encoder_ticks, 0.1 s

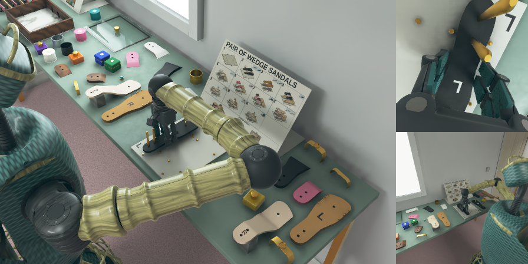R joints 102 32 84 123 -82 -85 91, 559 15 42, 2 0 -100, 1 100 0, 55. Torso joints 473. Base. Camera -60 -898 1138, 46 54 -70, 76 -65 0
3210,2407,2999,3448,1113,1086,3084,55,473,0,0,2048

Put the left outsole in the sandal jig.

3207,2406,2993,3450,1107,1092,3081,53,473,0,0,2048
